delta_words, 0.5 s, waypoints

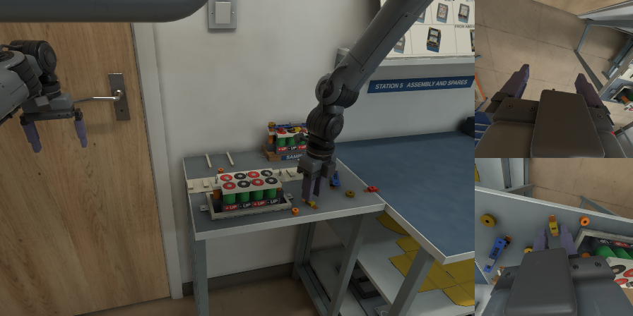R 216 469 636, 0 100 0, -81 0 -59, 28. L -436 334 641, 0 100 0, 95 0 30, 94. Base. Camera 507, 1 49 87, 100 -2 0

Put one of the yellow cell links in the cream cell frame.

R down 24 near 1 tipaway 0 L right 0 B500500500
